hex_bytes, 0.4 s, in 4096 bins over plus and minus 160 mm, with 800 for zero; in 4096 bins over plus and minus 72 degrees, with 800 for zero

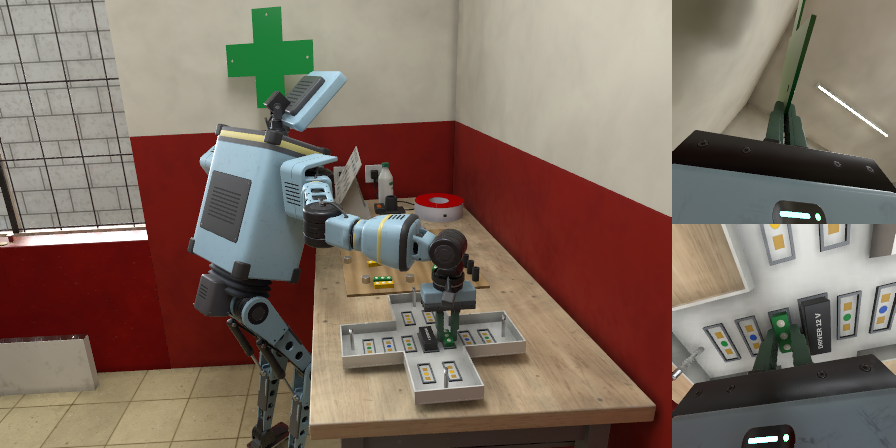R 222 593 954, 1 100 0, -100 1 -3, 19. L -250 158 2079, 3 -100 7, -32 -8 -95, 4. Base. Camera 635, -1 32 95, 100 5 0

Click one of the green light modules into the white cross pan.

7FD8008CE800800800FFF800800800800800800FF0800800800
